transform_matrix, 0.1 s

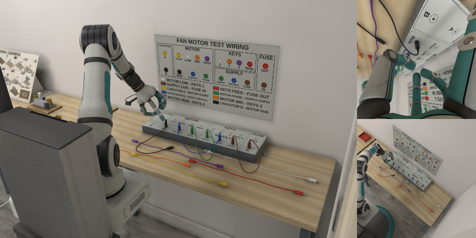R 641 172 139, 34 -43 -83, 79 -34 50, 17, tips 0 -17 132, 119 -42 121, 10 13 132, -9 13 132, -113 -37 129. Base. Camera -489 -626 814, 75 47 -46, 50 -86 -5
matrix: 0.505 0.793 0.341 0.641 0.833 -0.344 -0.434 0.172 -0.227 0.503 -0.834 0.139; gripper: 0.017; thumb: 0.000 -0.017 0.132; index: 0.119 -0.042 0.121; middle: 0.010 0.013 0.132; ring: -0.009 0.013 0.132; little: -0.113 -0.037 0.129
base: 0.000 0.000 0.000

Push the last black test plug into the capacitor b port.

matrix: 0.575 0.772 0.271 0.635 0.805 -0.475 -0.354 0.171 -0.145 0.422 -0.895 0.139; gripper: 0.016; thumb: 0.000 -0.017 0.133; index: 0.114 -0.037 0.128; ring: -0.010 0.014 0.133
